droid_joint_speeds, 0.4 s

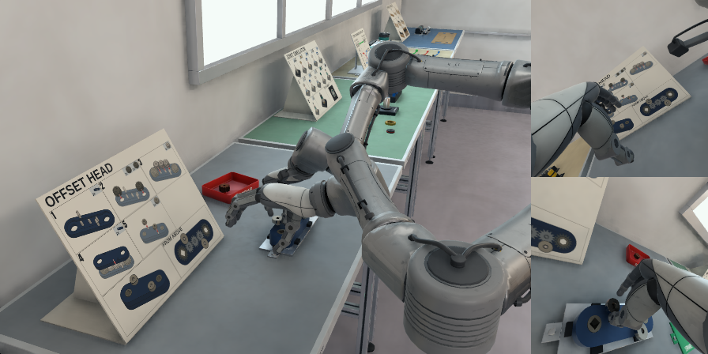R joints 91 31 -102 99 58 -84 130, 689 -43 56, 2 -1 -100, 83 -56 2, 21, tips 14 23 135, 16 74 135, 7 47 80, -11 43 71. L joints 51 68 -46 126 -156 69 -108, 644 229 159, 49 -1 -87, -87 2 -49, 84, tips 10 -1 134, 25 -101 135, 7 -101 136, -11 -102 131. Torso joints 710. Base. Camera 349 1083 654, 29 -88 -39, -95 -31 1

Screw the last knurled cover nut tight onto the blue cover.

[-0.01, 0.00, 0.02, 0.18, -0.06, -0.09, 0.10, 0.85, 0.001, 0.003, -0.001, 0.000, 0.000, 0.000, 0.000, 0.000, 0.000, 0.000, 0.000, 0.000, 0.01, -0.01, 0.00, 0.01, 0.00, 0.02, 0.00, 0.19, 0.000, 0.000, 0.000, 0.000, 0.000, 0.000, 0.000, 0.000, 0.000, 0.000, 0.000, 0.000, 0.000, 0.000, 0.000, 0.000]
